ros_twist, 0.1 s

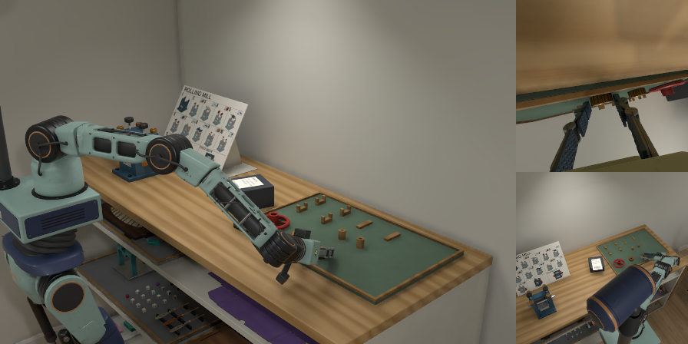R 536 -505 33, 83 34 -44, -38 92 0, 51. Base. Camera -519 -1542 830, 59 72 -36, 77 -63 -1

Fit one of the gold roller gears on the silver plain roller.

twist: {linear: {x: 0.000, y: 0.000, z: 0.000}, angular: {x: 0.00, y: 0.00, z: 0.00}}
gripper: {position: 0.031}
cmd_vel: {linear: {x: 0.000, y: 0.000}, angular: {z: 0.00}}
